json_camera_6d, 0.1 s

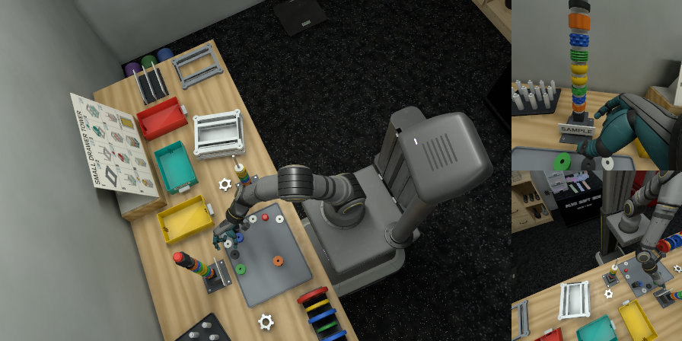R -102 266 1401, 18 86 49, -98 13 12, 31, tips 13 10 105, 13 69 106, 5 37 62. Base. Camera 2268, -16 -37 -92
{"arm": {"position": [-0.102, 0.266, 1.401], "rotation": [-0.038, 0.499, -0.866, -0.983, 0.135, 0.121], "gripper": 0.031, "thumb": [0.013, 0.010, 0.105], "index": [0.013, 0.069, 0.106], "middle": [0.005, 0.037, 0.062]}, "base": [0.000, 0.000, 0.000]}

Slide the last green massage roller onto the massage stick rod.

{"arm": {"position": [-0.077, 0.319, 1.434], "rotation": [-0.057, 0.423, -0.904, -0.985, 0.126, 0.121], "gripper": 0.031, "thumb": [0.013, 0.009, 0.105], "index": [0.013, 0.069, 0.106], "middle": [0.005, 0.037, 0.062]}, "base": [0.000, 0.000, 0.000]}
